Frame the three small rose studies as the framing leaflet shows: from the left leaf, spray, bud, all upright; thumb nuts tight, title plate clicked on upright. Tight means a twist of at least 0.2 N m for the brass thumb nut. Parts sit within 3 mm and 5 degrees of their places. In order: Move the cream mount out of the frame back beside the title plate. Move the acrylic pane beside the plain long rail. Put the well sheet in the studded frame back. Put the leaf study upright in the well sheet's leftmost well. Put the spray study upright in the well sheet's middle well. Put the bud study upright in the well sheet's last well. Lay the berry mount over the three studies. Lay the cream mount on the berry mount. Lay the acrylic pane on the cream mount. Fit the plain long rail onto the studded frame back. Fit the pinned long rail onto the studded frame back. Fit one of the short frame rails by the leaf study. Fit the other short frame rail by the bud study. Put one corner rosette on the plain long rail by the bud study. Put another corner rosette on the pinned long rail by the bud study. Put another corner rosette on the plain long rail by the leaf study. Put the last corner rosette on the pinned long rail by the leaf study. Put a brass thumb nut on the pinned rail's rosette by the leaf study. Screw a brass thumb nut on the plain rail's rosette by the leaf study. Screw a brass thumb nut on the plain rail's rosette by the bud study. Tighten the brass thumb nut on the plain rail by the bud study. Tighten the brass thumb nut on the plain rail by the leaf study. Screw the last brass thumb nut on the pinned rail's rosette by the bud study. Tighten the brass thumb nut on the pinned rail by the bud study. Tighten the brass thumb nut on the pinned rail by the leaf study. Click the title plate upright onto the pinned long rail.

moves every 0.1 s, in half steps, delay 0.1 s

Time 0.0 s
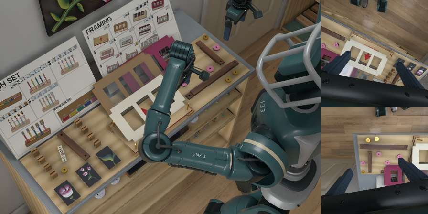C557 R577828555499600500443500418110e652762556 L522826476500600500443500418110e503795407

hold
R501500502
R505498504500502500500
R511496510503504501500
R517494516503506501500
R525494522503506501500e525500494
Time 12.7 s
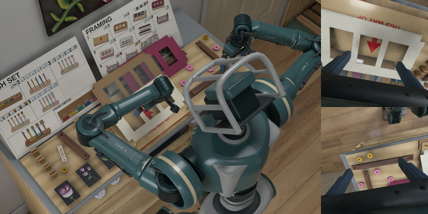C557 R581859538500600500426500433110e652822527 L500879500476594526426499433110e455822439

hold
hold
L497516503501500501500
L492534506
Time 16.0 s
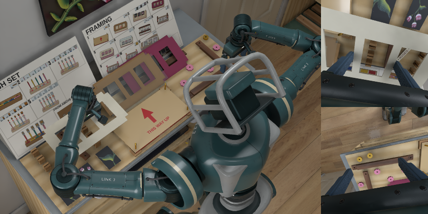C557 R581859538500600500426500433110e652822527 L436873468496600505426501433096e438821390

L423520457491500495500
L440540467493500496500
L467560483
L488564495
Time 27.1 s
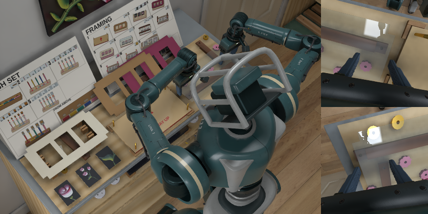C557 R582893572490599492426487434074e650832536 L538894531508599507426511434073e489833466

R481434491 L464462465
R448444477506500503500 L445472442499500501500
R416472464512500505500 L433492428497500503500
R399490460513502506500 L425502421
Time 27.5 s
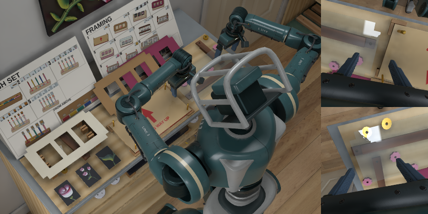C557 R574883568488599496426488434109e646833538 L529888521507600507426510433073e475830458

R397492458513502506500 L425500421497500503500
R399494457513500506500 L425500421
R399494457512500508500 L425502421496500502500
R399494457512500508500 L424504420496500502500
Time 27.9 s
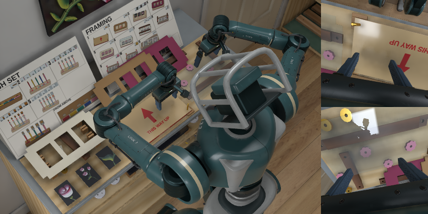C557 R552881559483598505426491433110e632839544 L513888505505600506426508433073e459830442

R399494457513502506500e413518521 L424502420497500503500
R397494458513502506500 L425502421497500503500
R399492457512500508500 L425502421496500502500
R399494457512500508500 L427502420496500502500
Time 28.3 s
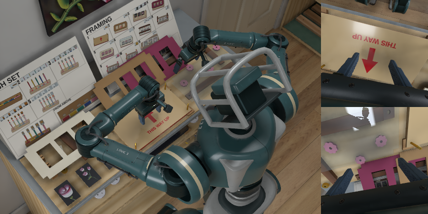C557 R530880550479597514425494434110e612843548 L497889488504600505426506433073e448829422

R400494458513500506500 L427502420497500503500
R400494458513500506500 L425502421497500503500
R399494457512502508500 L425502421496500502500
R399492457512502508500 L427502420496500502500
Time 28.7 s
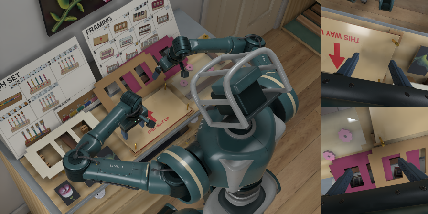C557 R509879541475594523425496433110e590845546 L481889470502600503426504433073e444828400

R399492457513500506500 L427502420497500503500
R399492457513500506500 L425502421497500503500
R406494461512500508500e413498459 L431500427497500503500
R441496476 L458500454
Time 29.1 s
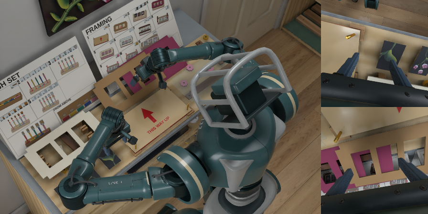C557 R487877532471590532425499434110e569843538 L465889453501600501426501433073e446826378

L485500484
hold
hold
hold
